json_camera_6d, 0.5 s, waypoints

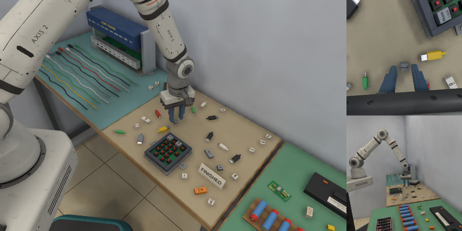R 11 6 902, -4 72 69, -91 26 -33, 28. Base. Camera 1479, 4 -72 -69
{"arm": {"position": [0.011, 0.006, 0.902], "rotation": [0.412, 0.643, -0.645, -0.910, 0.256, -0.327], "gripper": 0.028}, "base": [0.000, 0.000, 0.000]}

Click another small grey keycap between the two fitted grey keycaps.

{"arm": {"position": [0.010, 0.013, 0.908], "rotation": [0.412, 0.643, -0.645, -0.910, 0.256, -0.326], "gripper": 0.013}, "base": [0.000, 0.000, 0.001]}
